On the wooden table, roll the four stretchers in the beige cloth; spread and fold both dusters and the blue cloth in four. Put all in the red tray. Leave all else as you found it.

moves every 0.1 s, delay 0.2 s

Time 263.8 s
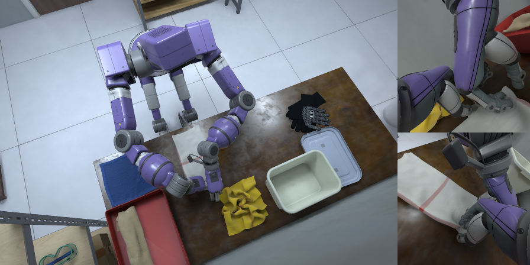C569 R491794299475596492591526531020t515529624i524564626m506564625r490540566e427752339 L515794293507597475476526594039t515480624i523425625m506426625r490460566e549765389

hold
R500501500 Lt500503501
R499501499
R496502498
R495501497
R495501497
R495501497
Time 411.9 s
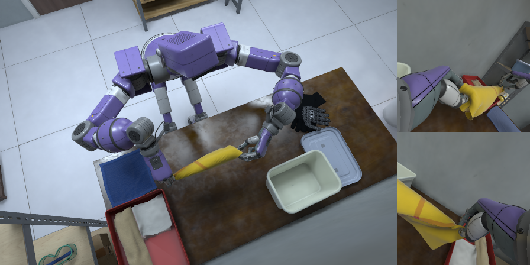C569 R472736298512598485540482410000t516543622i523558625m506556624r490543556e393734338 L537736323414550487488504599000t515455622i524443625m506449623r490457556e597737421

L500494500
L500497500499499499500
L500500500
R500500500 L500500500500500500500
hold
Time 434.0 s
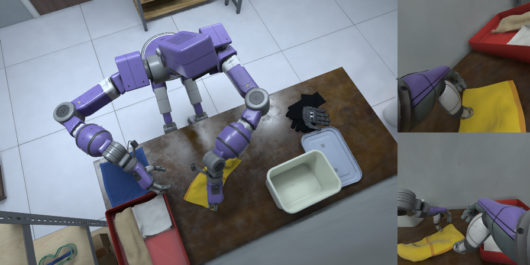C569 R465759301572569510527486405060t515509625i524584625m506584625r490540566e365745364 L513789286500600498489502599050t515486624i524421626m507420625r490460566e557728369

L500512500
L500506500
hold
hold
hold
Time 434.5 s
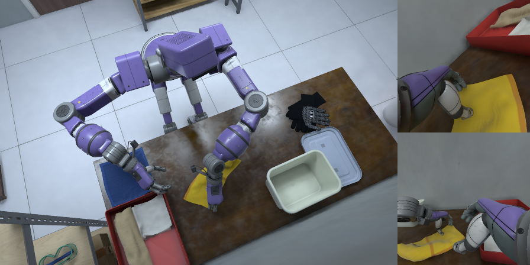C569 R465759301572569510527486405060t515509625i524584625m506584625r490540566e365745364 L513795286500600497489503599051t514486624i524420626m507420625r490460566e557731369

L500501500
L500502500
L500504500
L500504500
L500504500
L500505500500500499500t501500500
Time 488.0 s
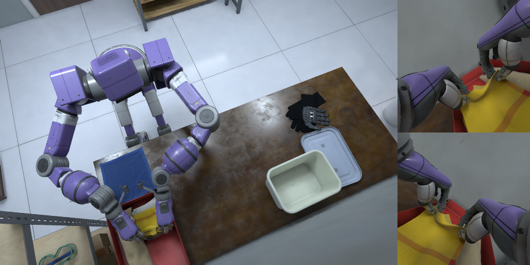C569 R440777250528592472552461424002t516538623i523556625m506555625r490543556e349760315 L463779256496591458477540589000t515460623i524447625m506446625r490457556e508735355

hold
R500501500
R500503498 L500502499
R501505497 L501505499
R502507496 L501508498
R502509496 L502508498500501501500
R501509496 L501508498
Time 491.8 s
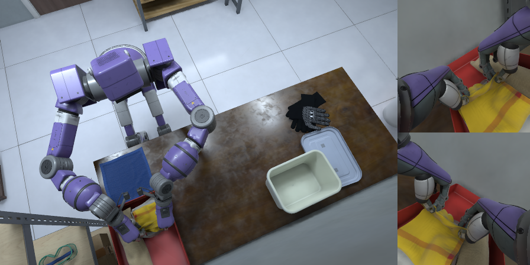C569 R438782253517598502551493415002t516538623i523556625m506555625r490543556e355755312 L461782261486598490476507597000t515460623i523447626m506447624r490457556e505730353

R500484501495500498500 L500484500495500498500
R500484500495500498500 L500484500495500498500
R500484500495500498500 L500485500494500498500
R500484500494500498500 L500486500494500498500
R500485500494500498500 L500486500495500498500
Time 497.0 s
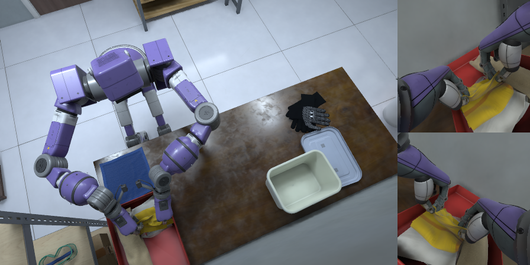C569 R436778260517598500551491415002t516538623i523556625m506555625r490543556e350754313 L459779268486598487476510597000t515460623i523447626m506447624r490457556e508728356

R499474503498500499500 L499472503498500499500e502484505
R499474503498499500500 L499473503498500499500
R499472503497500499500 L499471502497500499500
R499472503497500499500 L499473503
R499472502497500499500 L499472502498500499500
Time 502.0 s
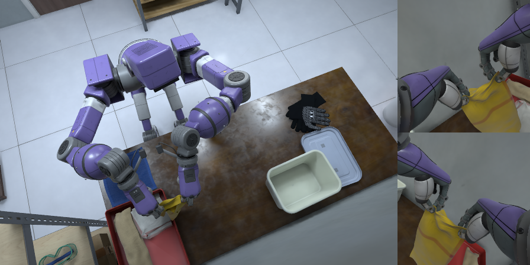C569 R469723272523596483551473418002t516538623i523556625m506555625r490543556e389729321 L491723280492595470477527593000t515460623i523447626m506447624r490457556e538702374

B500532500
B500528500
B500524500
B500520500
B500515500
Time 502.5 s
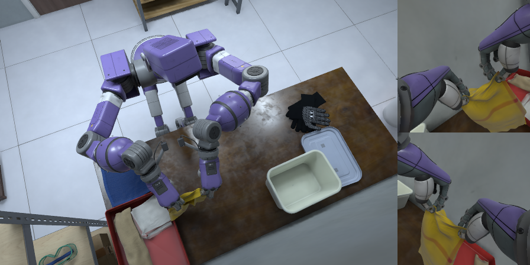C569 R484723277523596483551473418002t516538623i523556625m506555625r490543556e404729326 L506723285492595470477527593000t515460623i523447626m506447624r490457556e553702379

B500509500
hold
hold
hold
hold
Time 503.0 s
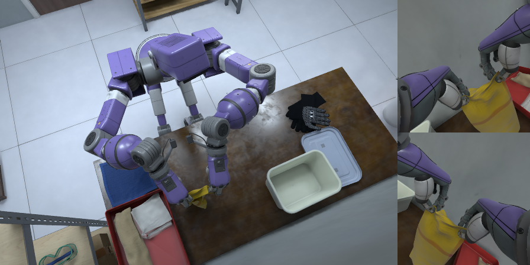C569 R487723279523596483551473418002t516538623i523556625m506555625r490543556e408729328 L510723287492595470477527593000t515460623i523447626m506447624r490457556e557702380

hold
hold
hold
hold
hold
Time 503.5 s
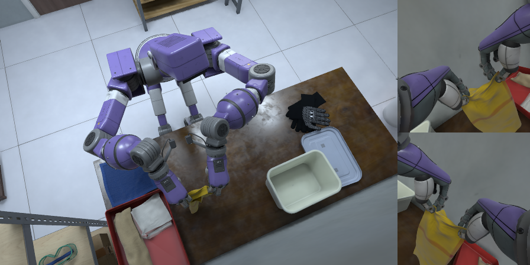C569 R488723279523596483551473418002t516538623i523556625m506555625r490543556e407729328 L510723287492595470477527593000t515460623i523447626m506447624r490457556e557702380

hold
hold
hold
hold
hold
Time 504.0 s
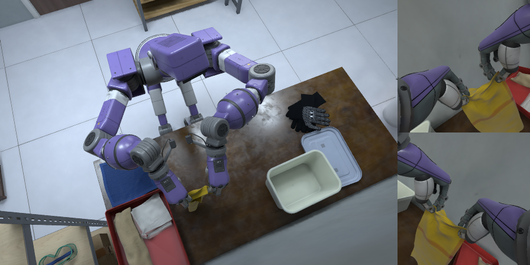C569 R488723279523596483551473418002t516538623i523556625m506555625r490543556e408729328 L510723287492595470477527593000t515460623i523447626m506447624r490457556e557702380

hold
hold
hold
hold
hold
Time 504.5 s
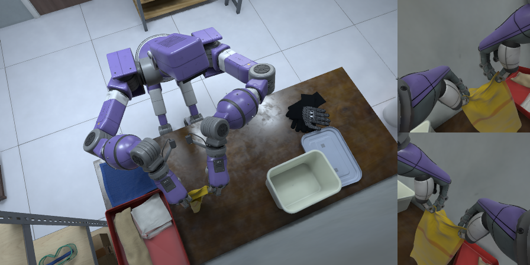C569 R488723279523596483551473418002t516538623i523556625m506555625r490543556e408729328 L510723287492595470477527593000t515460623i523447626m506447624r490457556e557702380

hold
hold
hold
hold
hold
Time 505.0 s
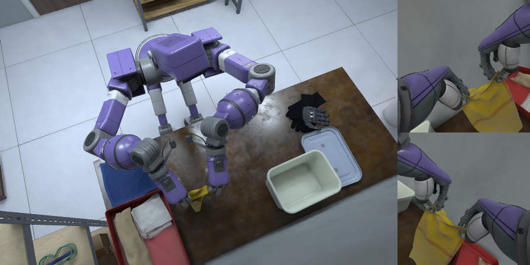C569 R488723279523596483551473418002t516538623i523556625m506555625r490543556e408729328 L510723287492595470477527593000t515460623i523447626m506447624r490457556e557702380

hold
hold
hold
hold
hold
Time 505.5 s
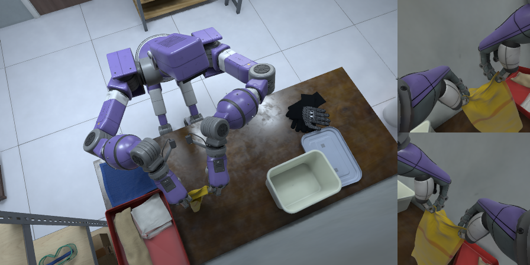C569 R488723279523596483551473418002t516538623i523556625m506555625r490543556e408729328 L510723287492595470477527593000t515460623i523447626m506447624r490457556e557702380

hold
hold
hold
hold
hold
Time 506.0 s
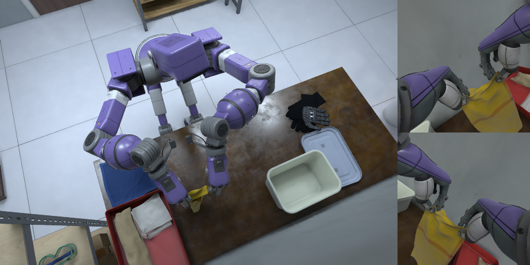C569 R488723279523596483551473418002t516538623i523556625m506555625r490543556e408729328 L510723287492595470477527593000t515460623i523447626m506447624r490457556e557702380

hold
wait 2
R500500499 L500500499
R502500494499500499500 L503500493499500500500
R505501487497500499500 L505501486497500499500
R508502480496500499500 L508502479496500498500
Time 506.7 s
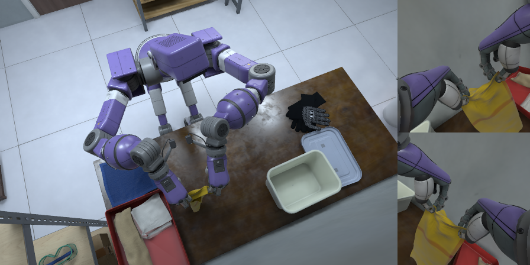C569 R488723278523596483551473418002t516538623i523556625m506555625r490543556e408729328 L510723286492595470477528593000t515460623i523447626m506447624r490457556e556703380

R509503475495500498500 L510502474495500498500
R509504474494500497500 L511503472494500498500
R509505474494500497500 L511505472493500498500
R509506474494500498500 L509506473493500498500e493507492
R509508474494500498500 L510508473494500498500
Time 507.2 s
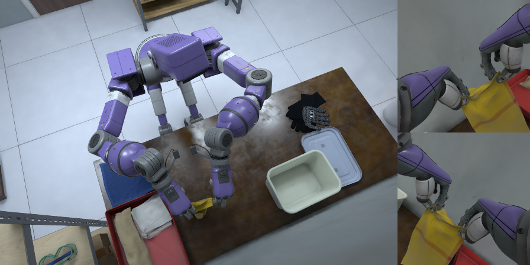C569 R492724267527593475550465421002t516538623i523556625m506555625r490543556e413731327 L515724274495593462478536591000t515460623i523447626m506447624r490457556e553707375

R509512473493501498500 L509511473494500498500
R509518472493500498500 L510517473494500498500
R507521478494500498500 L507520479494500498500
R505522486496500498500 L505523486495500498500
R501524498499500499500 L500525497498500500500
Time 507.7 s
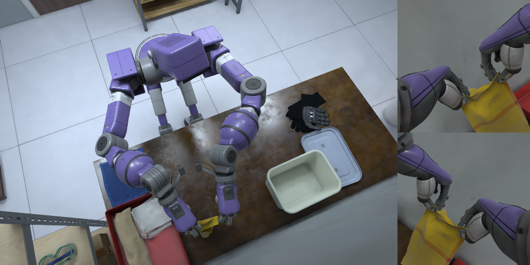C569 R497731251530589465548454426002t516539623i523556625m506555625r490543556e418736326 L521732259498588452480547586000t515460623i523447626m506447624r490457556e549713370

R498527507502500500500e488513501 L498526507502500501500e508507502
R495527513504500501500 L496526513504500501500
R494526516505500502500 L495526516505500501500
R494525517504500502500 L494525517504500502500
R494523518504500501500 L494524518504500502500
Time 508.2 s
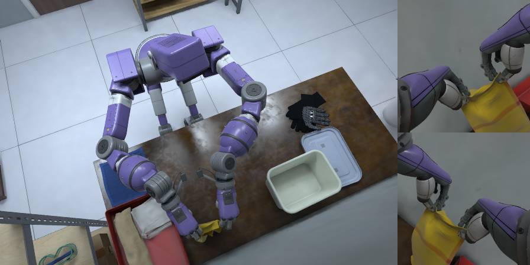C569 R496744254530589467548456424002t516539623i523556625m506555625r490543556e413743327 L520744261498589454480545587000t515460623i523447626m506447624r490457556e553718371

R493523520504500501500 L493523520504500501500
R493521520504500501500 L493521520504500501500e509502506
R493521521504500502500 L493521521504500501500
R493520521504500502500 L493520521504500501500
R493521521504500501500 L493522522504500501500
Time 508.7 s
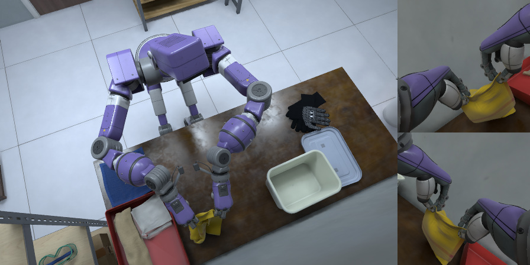C569 R493756264528592473549462422002t516538623i523556625m506555625r490543556e405750329 L516756271496591459478539590000t515460623i523447626m506447624r490457556e559721374

R492521521504500501500 L493521521504500502500
R493521521504500501500 L493521520504500502500
R493522520504500502500 L493521520504500501500e506505504
R493521520504500501500 L493521520504500501500e505505503
R493521520504500501500e486505506 L493521521504500501500e505505503
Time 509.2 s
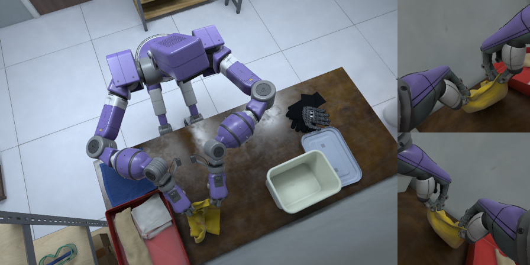C569 R489767276526594479550468419002t516538623i523556625m506555625r490543556e398755332 L512767282493594465477532592000t515460623i523447626m506447624r490457556e563725377

R493521520504499501500 L493521521504500501500
R493519520503499501500 L492519521503500501500
R492522522504500502500 L493522522504500501500
R493520522504500502500 L493520521504500501500
R493520522504500502500 L493521522504500501500e503506502
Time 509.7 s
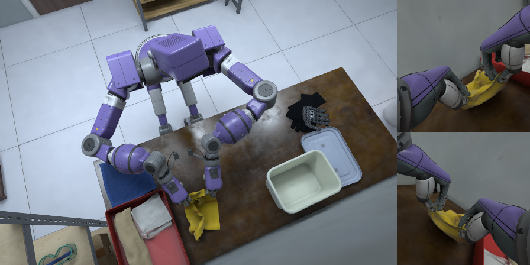C569 R485778286524596484551474418002t516538623i523556625m506555625r490543556e391759336 L508778294491595471477526594000t515460623i523447626m506447624r490457556e566729378

R492520522504500501500 L492520523504500502500
R492518523504500501500 L492518523504500502500
R492517524504500502500 L491517523505500501500
R492514525504500502500 L491514524504500501500
R491511524504500501500 L491511525504500501500e502503502
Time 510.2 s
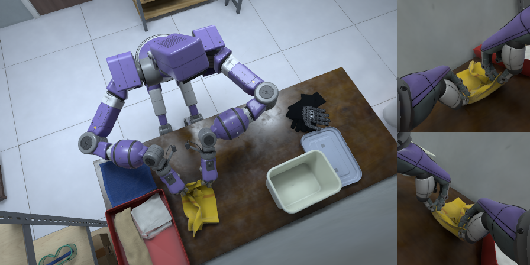C569 R481788299521597491551481416002t516538623i523556625m506555625r490543556e385763340 L504788306489597478476519595000t515460623i523447626m506447624r490457556e567733379

R492508521 L493508521e501501501
R494505515502500501500 L495505516502500500500e501500501
R498503508 L497503508e502501501
Le500499500
hold
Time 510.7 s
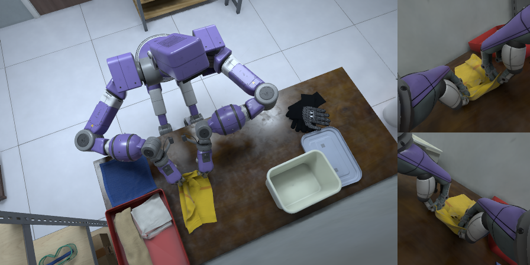C569 R477792309519598495551486415002t516538623i523556625m506555625r490543556e381763343 L501793316488598483476514596000t515460623i523447626m506447624r490457556e568734380

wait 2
Lm500505498
Lt501493498i499504498m500503499r500501502
Rt501510497 Lt501500500i500499499m501498500r500502506
Rt500507498i499496499m500496498r500499502 Lt500505501i500494500m501494501r500502508
Rt500501500i500499500m500501499r500499505 Lt500506501i500494500r500502507
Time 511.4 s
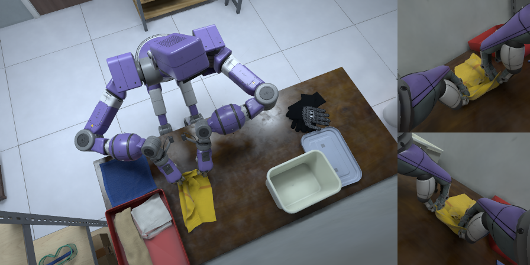C569 R477792309519598496551486415002t516538623i523556625m506555625r490543556e382763343 L501793316488598483476514596000t515460623i523446625m506446625r490459560e568734380

Rt499497501i500502501m500504500r500499507 Lt500506501i500495500
Rt499495501i500504500m500505500r500500507 Lt500504501i500497500m500497500r500500502
R500500501t500493501i500506500m501507500r500499505 L500500501t500504500i500496500m500496500
Rt500495500i500504500m500504500r500499504
Rt500498500m500502500r500499502
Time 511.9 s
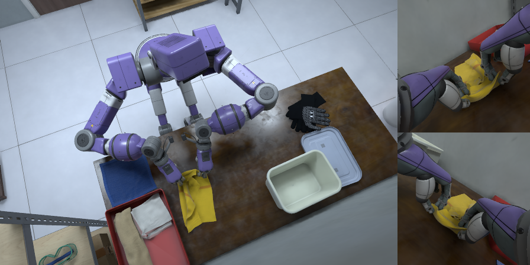C569 R477792309519598496551486415012t515533624i523560625m506560625r490541564e382763343 L501793316488598483476514596013t515467624i523440625m507439625r490460566e568734380

R499500500t500498500i500502500m500502500 Lt500503500i500497500m500498500
Rt500497500i500503500m500503500 Li500497500m500497500
R500500501 L500499501
R500500501
Rt500498500i500503500m500502500 Lt500503500i500497500m500497500
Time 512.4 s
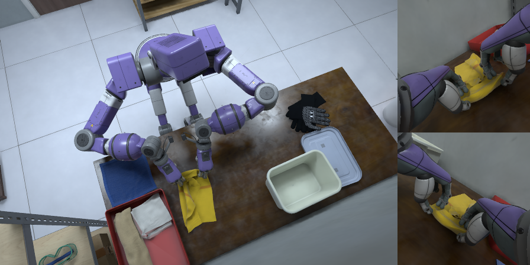C569 R477792310519598496551486415021t515529624i523565625m506565625r490540566e381763343 L501793317488598483476514596021t515471624i523435625m507435625r490460566e568734380

Rt500497500i500503500m500503500 L499500500t500504500
hold
R500500501
R500499501t500498500i500502500m500502500 L500499501t500503500i500497500m500497500
R499495501t500497500i500503500m500503500 L500495501t500503500i500496500m500496500
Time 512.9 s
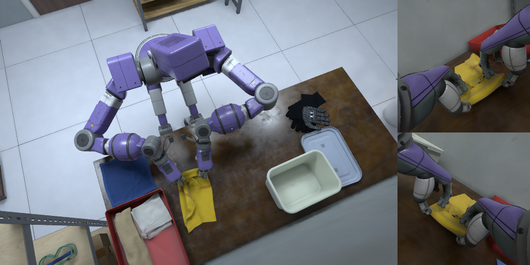C569 R477792310519598496551486415027t515526624i524568625m506568625r490540566e381763343 L500793317488598483476514596027t515474624i523432625m507432625r490460566e568734380

R498489501 L501489501i500497500m500497500
R497479501t500496500i500504500m500504500 L502479502t500505500i500496500m500496500
R497471500i500502500m500502500 L503472503t500503500
R496471496500501500500t500497500i500503500m500503500e500484494 L505473501501499501500t500504500i500496500m500496500e504482506
R497475491501503499500 L509478496502498501500
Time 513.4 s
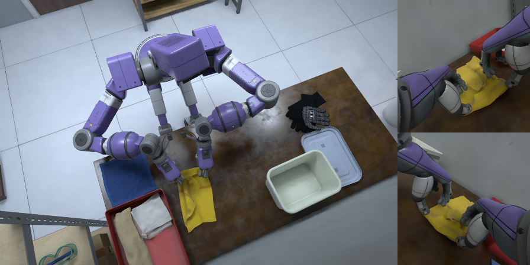C569 R476783310519598496551486415037t515521624i524573625m506573625r490540566e381760342 L501783318488598483476514596039t514480624i523426625m507426625r490460566e569730381

R498480482501504499500 L514482488502497500500
R499481473501504499500 L519483480503497500500t501502500i500499500m500499500
R500483466501505499500 L524486474503496500500
R502485462501505499500 L525488471503496500500i500499500e499493500
R505490462501505499500 L523493470503496500500e495495496
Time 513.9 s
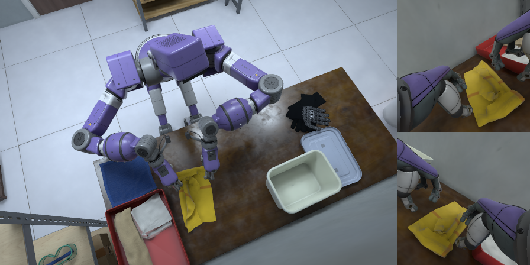C569 R475773300521598496545487412039t514520624i524574625m506574625r490540566e384755338 L509775311488598486471510595044t515482624i523424625m507424626r490460566e570725384

R506494465501505500500t501500500i500499500m500499500 L519496471502497500500e493498493
R508497466500505500500 L516498472501497499500e492500492
R509501469499504500500t500501500i501500500 L514501473500497498500e491501491
R509500469498504499500t500505500i500498500m500498500r500500499 L513501473500497499500
R509502469499504499500t500502500i500499500r500499500 L513504473501497499500
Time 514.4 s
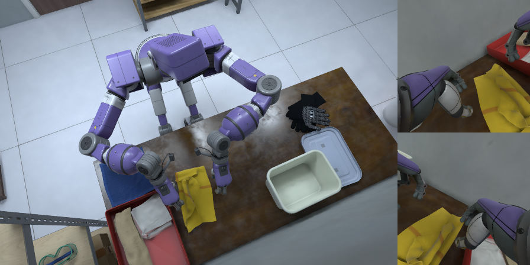C569 R479770281521598496538488408039t515520624i524573625m506574625r490540566e394753333 L519773296490599489465506594044t515483624i523423625m507424626r490460566e567723380

R510502468499504499500t500503500i499498500m500498500r500500499 L513505472500497499500
R511503469499504500500t500499500i500499500m500499500r500500501 L512507472500498498500
R509502474499504500500 L509507477500498499500
R506502482m500501500 L505506484
R503501491499501500500 L503503492
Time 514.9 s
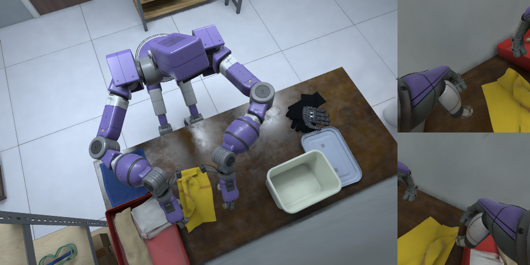C569 R484771266521598494531487406034t515522624i524571625m506571625r490540566e405752329 L525776282492599491461505592044t515483624i523423625m507424626r490460566e560727374

R501500497
Rr500500499
hold
hold
R501500499501503501500 L502500501500499499500
R503500498502506501500 L505501502
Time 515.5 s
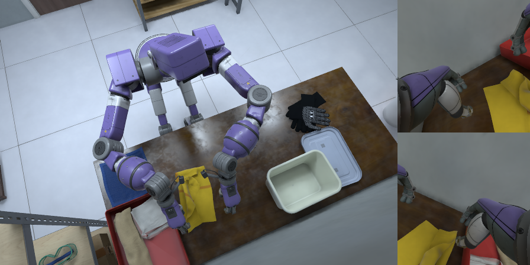C569 R485772263521598493530487406035t515522624i524571625m506572625r490540566e407752329 L526776280492599490461506592044t515483624i523423625m507424626r490460566e559727373

R505501497502508502500m500499500 L508501503501499499500
R505503496503510504500 L509502503
R507505496504512504500t500501500e520492495 L509501503501499500500e503496504
R506506496504512504500 L509501503501498500500
R505508496504512504500i500499500 L508500503500498499500
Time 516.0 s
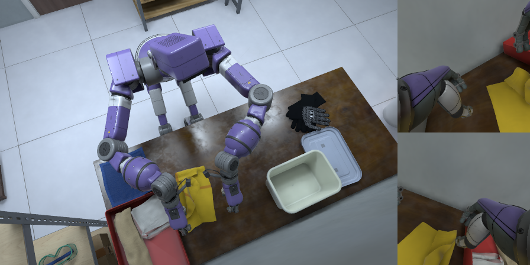C569 R487773262515599495516493402034t515522624i524571625m506571625r490540566e414750327 L530777281493599491459505591044t515483624i523423625m507424626r490460566e561727374

R505509496504512504500i500499500 L507501503500498499500
R505511497504512504500m500499500 L508501503
R505511497504512504500 L507501503501499499500
R505511497503511503500t500505499i500498499m500498499 L506501502501499499500
R504513497503511504500t500499500i500501500m501500500 L505501502501498499500
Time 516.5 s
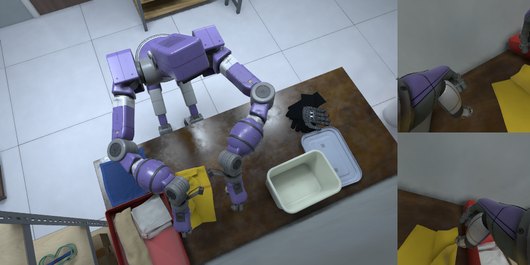C569 R489778260508600501493501400033t515523624i524570625m506571625r490540566e426748327 L534778283495600492456505590044t515483624i523423625m507424626r490460566e563727376

R503514498504512504500t500504500i500498500m500498500 L506501502
R503513498504511504500t500499501i500500501m500500501 L505500501501499500500
R503514499503509503500t500504500i500498500m500498500 L504500501501498500500
R503516499502506502500t500498500i500501500m500501500 L503500501
R502519499 L503500501500498499500
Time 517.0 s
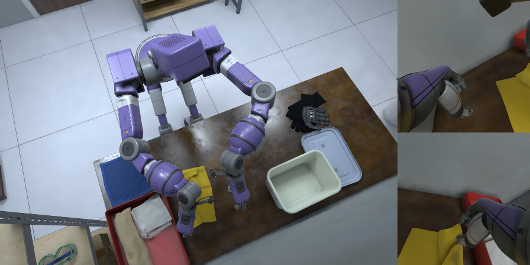C569 R491785259502600506475506403029t515525624i524569625m506569625r490540566e437747328 L537778284496600493454504589044t515483624i523423625m507424626r490460566e563726376

R501520499500501500500i500501500 L503500501500498500500
R501518499 L502500501500498500500
R501513499
R501507500 L501500500500499500500
hold
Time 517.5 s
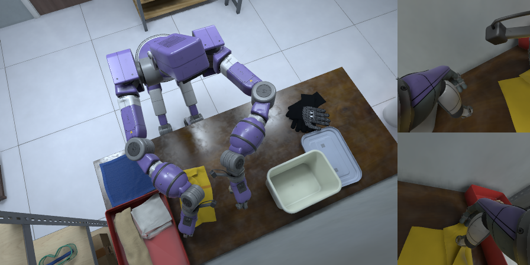C569 R491794258502600507472507404031t515524624i524570625m506570625r490540566e440751329 L538778284496600493451504587044t515483624i523423625m507424626r490460566e563726376

hold
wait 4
R500501500
R500502500
R500503500
R500503501t500502500i500499500m500499500
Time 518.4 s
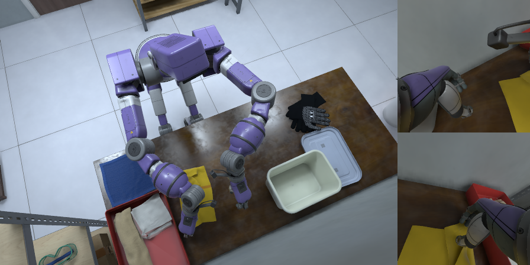C569 R491795259502600506473507404031t515524624i524570625m506570625r490540566e440751329 L538778284496600493451504587044t515483624i523423625m507424626r490460566e563726376

R500503502t500507499i500497499m500497499r500500499
R500502502t500504500i500496500m500496500r500500501
R501502502t500504499i500498500m500498500r500501500
R501502502t501508498i499496499m500496499r500501498 L500500500
R501502503t501513497i499494499m500494498r500500497
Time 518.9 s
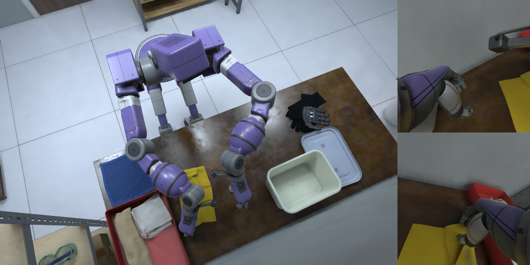C569 R491796259502600506473506404023t515528624i524567625m506567625r490540566e440752329 L538778284496600493451504587044t515483624i523423625m507424626r490460566e563726376

R501502503r500500497
Ri500496499m500496499r500500497
R501502502t500504499i500497500m500497500r500500497
R501502503t500503499i500497500m500497500r500500497
Rt500503499i500497500r500501497
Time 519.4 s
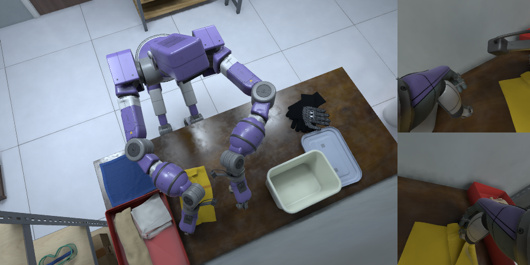C569 R492796260502600506472507404004t516541621i523560624m506560623r490541561e439753329 L538778284496600493451504587044t515483624i523423625m507424626r490460566e563726376

R501502502t500503499i500497499m500497499
R500502502t500503500r500501497
R500502502i500498500
Rt500503500m499498500r500501498
R500502500i500498500m499498500
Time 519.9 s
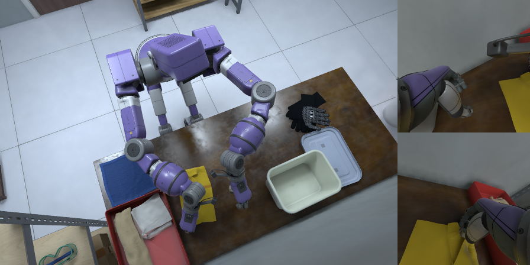C569 R492796261502600506473506404000t516544621i523557623m506557622r490542557e438753329 L538778284496600493451504587044t515483624i523423625m507424626r490460566e563726376

R500503500t500503499i499497499m500497500
Rt500503499
Ri500497500m500498500
hold
Rt500503499m500499500
Ri499497499m500498500
Rt501504499
R500501500
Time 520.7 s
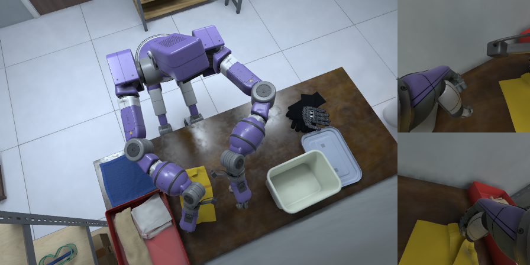C569 R492796261502600506473506404000t516546621i523554624m506553623r490543556e438753329 L538778284496600493451504587044t515483624i523423625m507424626r490460566e563726376

R500497500m500499500
R500492501500499500500i500497499m500498500
R500487500499498500500t501504499
R499484499498497501500
R498483499497495501500i499496499m500498499
R498487499t499496503i500499501m500499502r500497510
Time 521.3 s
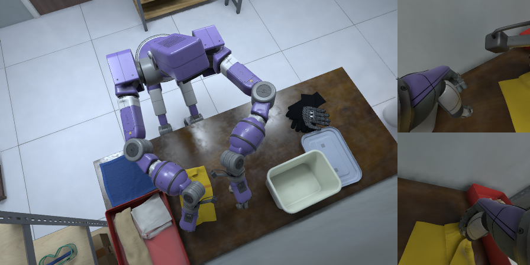C569 R492792261501600505475505403000t516546621i523555624m506553623r490543556e438752329 L538778284496600493451504587044t515483624i523423625m507424626r490460566e563726376

R499494499499498500500
Rt499498502i500497500m500498501
R500500500i500496500m500498500
Rt500503499i500499500m500498499
Ri500499499m500498499r500501498
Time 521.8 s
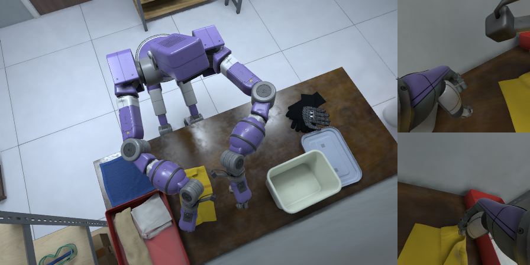C569 R492788261501600503479503402000t515543624i524553625m506552625r490540566e436751328 L538778284496600493451504587044t515483624i523423625m507424626r490460566e563726376

R497495500500498499500t500502499m500499499 L500499501500501500500
R494487500499496497500t500499500i500499500m500501500r500500499 L499498501500502500500
R488479501498493496500t499492500i500505500m500507500r500499502 L497496502500503500500
R483473502497491494500t499495500i500501500m500502500 L494495504500504500500
R480472503498490493500t499492500i500505500m500506500 L492495506499505500500
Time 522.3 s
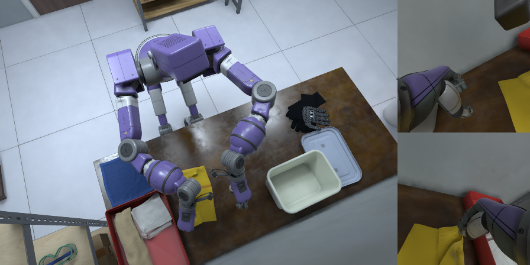C569 R489783261504600501484502401000t516542624i524554625m506553625r490540565e430750327 L537777285496600493453504588044t515483624i523423625m507424626r490460566e564726377

R480474503498490493500t500498500i500502500m500502500 L491496506499505500500
R478476504498490492500t500493500i500507500m500508500 L490496507500508500500
R475478505499491489500t500498500i500502500m500502500 L488496509499511501500
R471479507500492487500t500493500i500506500m500506500 L484496510499513501500
R469480509500492487500t500498500i500502500m500501500e457502510 L480497512499514501500
